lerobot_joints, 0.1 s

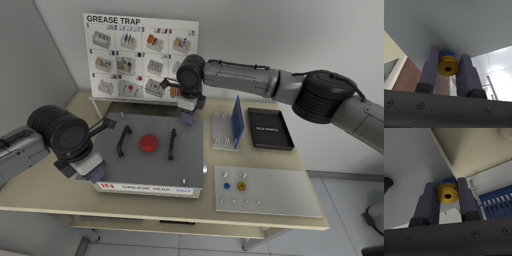R joints 82 -8 -89 58 83 -88 6, 563 135 180, 0 0 -100, 87 -50 0, 28. L joints 65 82 -75 122 82 -84 -5, 385 419 179, 0 0 -100, -71 -71 0, 28. Torso joints 379. Base. Camera 129 223 615, 65 -15 -75, -17 -98 6
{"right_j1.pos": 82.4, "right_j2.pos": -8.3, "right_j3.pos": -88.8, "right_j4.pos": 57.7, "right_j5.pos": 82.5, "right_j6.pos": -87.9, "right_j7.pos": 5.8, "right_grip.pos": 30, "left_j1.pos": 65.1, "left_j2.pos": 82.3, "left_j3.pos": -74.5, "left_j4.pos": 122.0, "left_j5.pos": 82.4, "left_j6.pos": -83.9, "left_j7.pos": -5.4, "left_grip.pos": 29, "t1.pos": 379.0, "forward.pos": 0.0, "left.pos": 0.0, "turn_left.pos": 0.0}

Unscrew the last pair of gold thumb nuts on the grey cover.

{"right_j1.pos": 82.6, "right_j2.pos": -8.3, "right_j3.pos": -89.2, "right_j4.pos": 57.6, "right_j5.pos": 82.9, "right_j6.pos": -87.7, "right_j7.pos": -23.7, "right_grip.pos": 0, "left_j1.pos": 63.9, "left_j2.pos": 82.3, "left_j3.pos": -73.3, "left_j4.pos": 122.0, "left_j5.pos": 82.2, "left_j6.pos": -83.9, "left_j7.pos": 24.1, "left_grip.pos": 0, "t1.pos": 379.8, "forward.pos": -0.2, "left.pos": 0.1, "turn_left.pos": 0.0}
